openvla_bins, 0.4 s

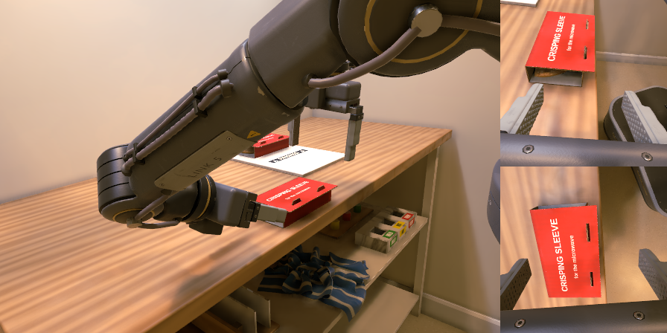R 130 -38 667, -2 93 36, 73 26 -63, 110. L 9 64 561, 62 20 75, 74 17 -66, 80. Base. Camera 295, -5 -95 -30

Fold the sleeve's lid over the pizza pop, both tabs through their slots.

done
